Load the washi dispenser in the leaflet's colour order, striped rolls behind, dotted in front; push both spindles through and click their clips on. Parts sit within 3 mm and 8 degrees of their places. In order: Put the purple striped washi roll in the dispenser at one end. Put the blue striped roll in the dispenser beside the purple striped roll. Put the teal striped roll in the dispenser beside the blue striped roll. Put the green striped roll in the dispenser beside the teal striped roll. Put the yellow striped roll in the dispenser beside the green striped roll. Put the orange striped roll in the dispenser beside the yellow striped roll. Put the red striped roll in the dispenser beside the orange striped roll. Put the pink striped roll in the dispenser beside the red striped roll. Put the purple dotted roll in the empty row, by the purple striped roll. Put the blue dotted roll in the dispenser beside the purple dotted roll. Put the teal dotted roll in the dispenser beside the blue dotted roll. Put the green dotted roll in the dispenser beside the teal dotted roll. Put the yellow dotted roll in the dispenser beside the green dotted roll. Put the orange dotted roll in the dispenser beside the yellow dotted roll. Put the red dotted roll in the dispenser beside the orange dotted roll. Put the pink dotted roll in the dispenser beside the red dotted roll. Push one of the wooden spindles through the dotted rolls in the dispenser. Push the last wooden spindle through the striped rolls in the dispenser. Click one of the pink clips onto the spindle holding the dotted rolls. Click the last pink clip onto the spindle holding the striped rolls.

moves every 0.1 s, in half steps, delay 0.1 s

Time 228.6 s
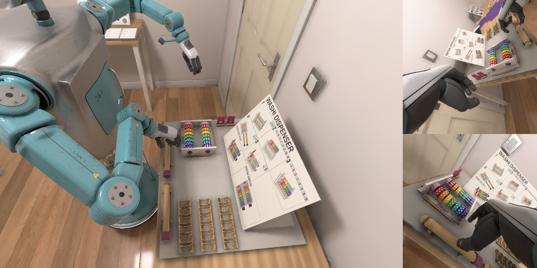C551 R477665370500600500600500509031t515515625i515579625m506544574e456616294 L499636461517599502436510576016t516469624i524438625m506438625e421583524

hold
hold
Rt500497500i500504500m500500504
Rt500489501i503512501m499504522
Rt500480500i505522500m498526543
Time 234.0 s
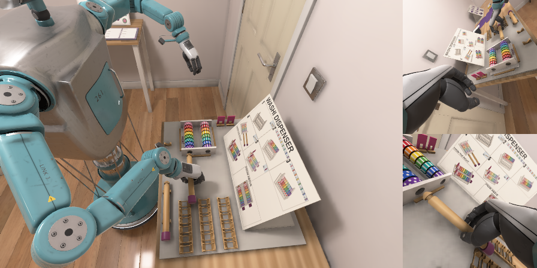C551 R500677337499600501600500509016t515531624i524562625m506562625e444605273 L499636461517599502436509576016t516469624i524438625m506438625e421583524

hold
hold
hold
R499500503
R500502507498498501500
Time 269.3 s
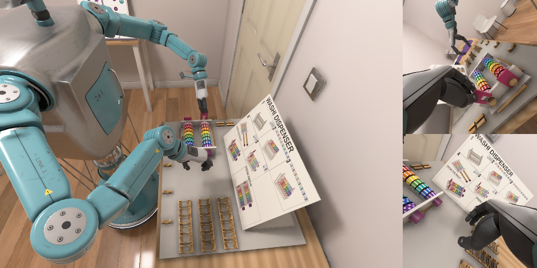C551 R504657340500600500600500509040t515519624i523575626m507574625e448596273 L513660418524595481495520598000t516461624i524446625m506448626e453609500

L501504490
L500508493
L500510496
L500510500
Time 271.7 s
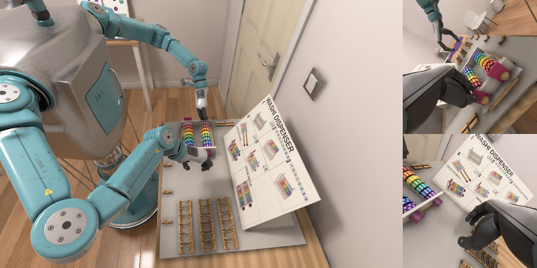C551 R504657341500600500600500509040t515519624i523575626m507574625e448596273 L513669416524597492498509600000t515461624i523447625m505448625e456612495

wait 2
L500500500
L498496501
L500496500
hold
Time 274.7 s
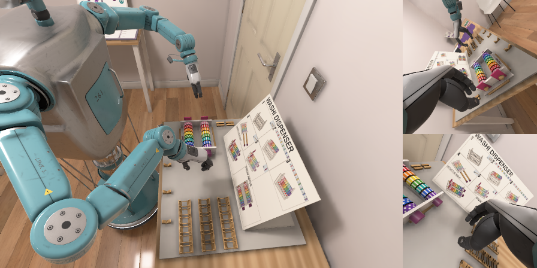C551 R504657340500600500600500509040t515519624i523575626m507574625e448596273 L503647436521598501469506595017t515469624i524437625m507437626e441597514

L496496509501496502500
hold
hold
hold
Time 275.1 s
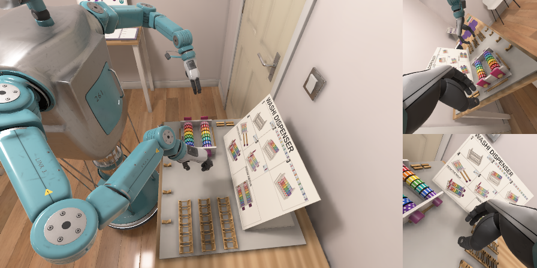C551 R504657340500600500600500509040t515519624i523575626m507574625e448596273 L502646438520598502466505594017t515469624i524437625m507437626e440597515

hold
hold
hold
hold
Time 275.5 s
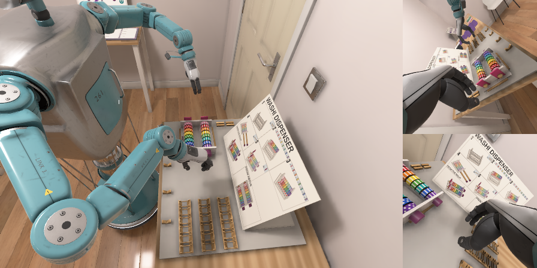C551 R504657340500600500600500509040t515519624i523575626m507574625e448596273 L502646438520598502466505594017t515469624i524437625m507437626e440597515

hold
hold
hold
hold
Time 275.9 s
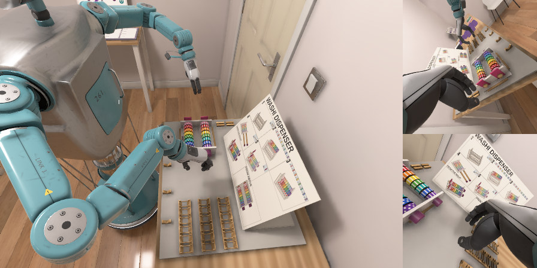C551 R504657340500600500600500509040t515519624i523575626m507574625e448596273 L502646438520598502466505594017t515469624i524437625m507437626e440597515

done
